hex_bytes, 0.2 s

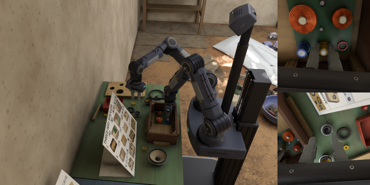R -12 1009 1240, 0 100 0, -90 0 44, 30. L 202 1173 1247, -1 100 1, 24 0 97, 15. Base. Camera 1209, 0 61 79, 100 -1 0

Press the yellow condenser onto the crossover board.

800800800800800800BA9800800800800800800BB4800800800
